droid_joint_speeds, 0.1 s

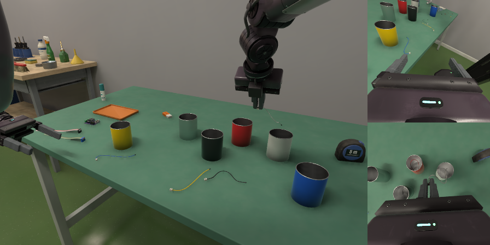R joints 29 89 -42 101 -51 -22 -58, 501 -523 191, 47 -24 -85, -45 -90 0, 5. L joints 66 46 -104 74 -27 56 -142, 467 106 103, -18 -91 -38, -98 14 14, 110. Torso joints 831. Camera -130 -308 421, 91 0 -41, -1 -100 -3

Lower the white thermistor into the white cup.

[0.00, 0.00, 0.00, 0.00, 0.00, 0.00, 0.00, 1.00, 0.00, 0.00, 0.00, 0.00, 0.00, 0.00, 0.00, 0.00, 0.000]
